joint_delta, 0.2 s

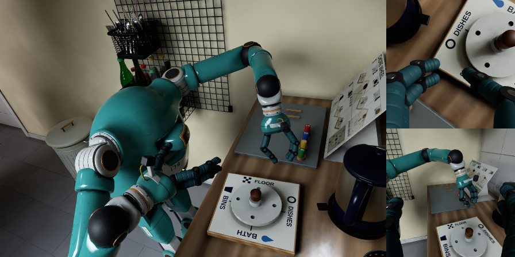R joints 31 57 32 122 130 -72 66, 344 -217 353, 22 97 -7, 98 -21 4, 126, tips 0 -75 146, 12 74 147, -12 74 147. L joints 103 58 -73 105 -87 67 -76, 510 51 151, 28 -33 -90, -84 -55 -6, 30, tips 0 24 144, 12 -22 146, -12 -22 146. Torso joints 471. Base. Camera 616 -606 777, -43 68 -59, 89 44 -15

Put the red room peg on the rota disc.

L496530495536448483598503t500502502i500497500m500497500 B500500500
